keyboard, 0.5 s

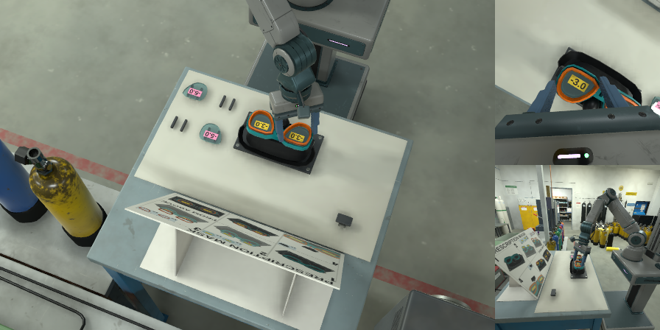R 105 1195 653, 8 96 -26, -97 2 -24, 70. Camera 1288, -1 90 43, 100 1 0

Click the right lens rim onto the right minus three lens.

> a1 f11 x10
